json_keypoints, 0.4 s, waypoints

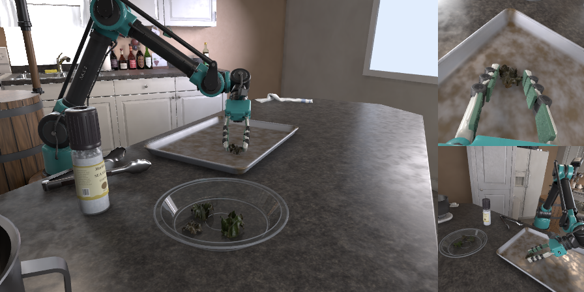R 858 4 28, 19 -74 -64, -97 -25 0, 44. Camera 1133 -867 338, -34 88 -33, 93 35 0
{"arm": {"points": [834.7, 93.6, 104.5, 888.7, 12.4, 27.7, 826.9, -3.6, 27.6]}}

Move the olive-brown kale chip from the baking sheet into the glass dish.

{"arm": {"points": [843.0, 69.2, 144.4, 896.8, -12.1, 67.6, 835.1, -27.9, 67.5]}}
